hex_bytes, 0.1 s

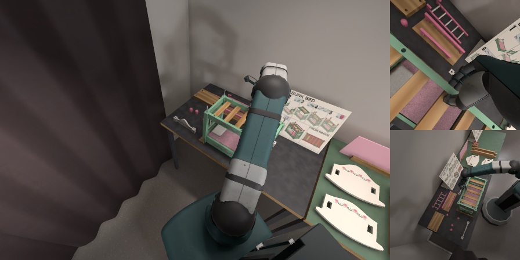R 318 631 681, -35 84 -41, 51 54 67, 19, tips 15 28 124, 21 62 125, 4 63 125. Base. Camera 895, 0 77 64, 100 0 0

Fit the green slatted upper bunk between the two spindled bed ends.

800800800800800800A137FF7BF80080085C80380083F802800800800
